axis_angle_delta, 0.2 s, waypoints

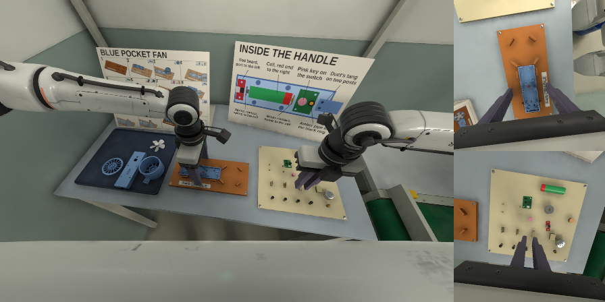R 326 -235 49, 0 0 -100, -14 -99 1, 16. L 389 87 38, 0 0 -100, -99 13 0, 90. Base. Head 0 55. Camera 142 0 494, 57 0 -82, 0 -100 0

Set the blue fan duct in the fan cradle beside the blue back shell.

right position: 0.0 0.0 0.0
left position: 0.1 1.5 1.5; rotation: 0.00 0.00 1.00 7.0
base: 0.0 0.0 0.0
